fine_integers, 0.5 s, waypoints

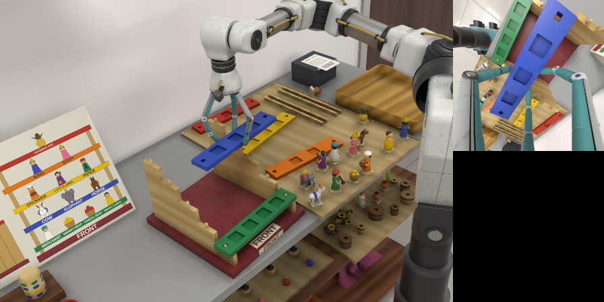R 533 -63 255, -1 0 -100, 92 -39 -1, 65, tips 0 -47 199, 30 18 198, -30 18 198. Base. Camera 101 1021 1028, 31 -76 -57, -94 -32 -9
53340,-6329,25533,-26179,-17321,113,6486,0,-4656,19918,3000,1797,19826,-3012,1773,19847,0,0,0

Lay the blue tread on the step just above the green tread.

51069,1236,14615,-26248,-17213,111,4889,0,-2866,19731,2980,698,19714,-2895,576,19680,-6,-1,2
